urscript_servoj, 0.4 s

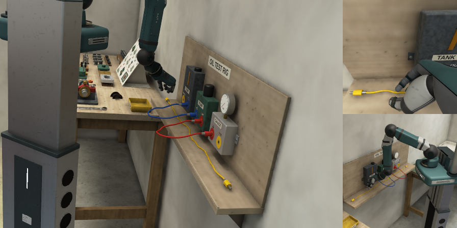R joints 25 62 122 -49 61, 519 -172 102, 54 33 -77, 34 -93 -16, 7, tips 15 31 124, 15 63 126, 6 43 74. Torso joints 938. Base. Camera -1061 -933 584, 86 39 -32, 45 -88 13
servoj([0.4347, 1.0802, 2.1377, -0.8542, 1.0645])
rq_move(238)
set_thumb([0.015, 0.031, 0.124])
set_index([0.015, 0.063, 0.126])
set_middle([0.006, 0.043, 0.074])
set_torso([0.938])
set_base([0.000, 0.000, 0.0000])

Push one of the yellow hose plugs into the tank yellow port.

servoj([0.3449, 1.2080, 1.8548, -0.7449, 0.9376])
rq_move(237)
set_thumb([0.015, 0.032, 0.124])
set_middle([0.007, 0.043, 0.074])
set_base([0.000, 0.000, -0.0002])
